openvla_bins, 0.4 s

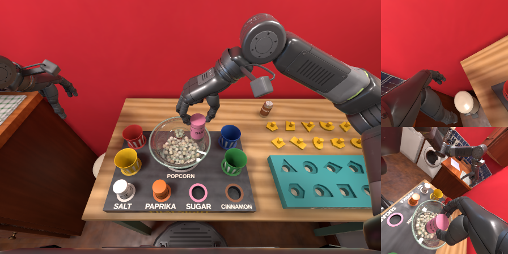R 20 -23 429, 0 61 79, -100 2 -2, 35, tips 15 22 124, 24 72 125, 6 71 126, -10 43 56, -22 42 51. L -399 -76 523, 0 62 78, 17 77 -61, 86, tips 15 3 125, 24 -98 125, 6 -97 125, -10 -40 66, -21 -39 59. Base. Head 0 52. Camera 1472, 0 -62 -79

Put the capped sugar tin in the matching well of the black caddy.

130 162 101 127 94 84 53 128 128 128 128 128 128 128 128 128 128 128 128 128 128 128 128 128 128 128 128 128 227 128 128 128 128 128 128 128 128 128 128 128 128 128 128 128 128 128 128 128 128
